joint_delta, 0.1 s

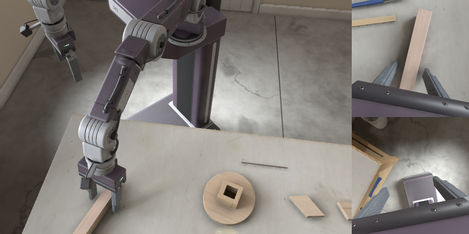R joints -32 39 82 0 59 32, 432 50 106, 0 0 -100, 0 -100 0, 110. L joints 31 70 42 1 56 -5, 563 484 20, 19 10 -98, 44 -90 0, 64. Torso joints 684. Camera 627 891 861, -37 -49 -79, -80 60 0

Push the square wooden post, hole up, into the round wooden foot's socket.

L500502496500503500460
